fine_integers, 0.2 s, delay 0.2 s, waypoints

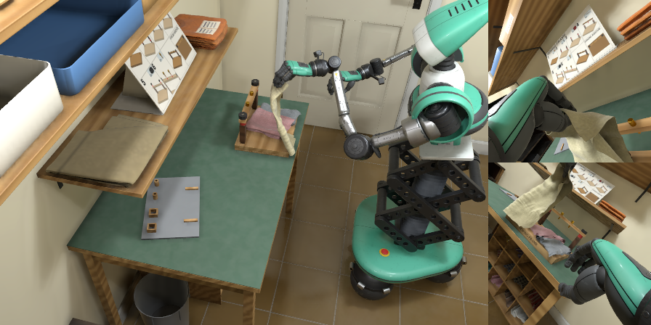R 434 -227 94, 49 31 -81, 70 42 58, 29, tips 15 25 124, 21 69 125, 4 69 125, -12 69 121, -27 71 110. L 652 84 312, 64 28 -71, -65 -28 -70, 0, tips 13 -37 125, 17 -50 125, 4 -48 126, -12 -47 121, -27 -49 109. Base. Camera 388 1593 1286, 19 -71 -67, -97 -26 0
43356,-22657,9394,13401,23921,7712,2942,1490,2464,12431,2060,6903,12496,411,6909,12513,-1238,6901,12147,-2716,7086,10954,65225,8383,31181,-20356,13322,-5484,0,1269,-3731,12546,1726,-4998,12526,363,-4848,12650,-1204,-4718,12137,-2719,-4858,10908,0,0,0

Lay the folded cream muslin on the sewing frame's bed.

43429,-22679,9350,13425,23881,7680,2935,1528,2401,12462,2057,6908,12494,408,6903,12517,-1235,6907,12144,-2710,7102,10955,66582,7674,30809,-20004,13960,-5734,0,1735,-6239,11578,1918,-3635,12000,437,-4135,12280,-1204,-4712,12137,-2707,-4931,10906,-7,6,2
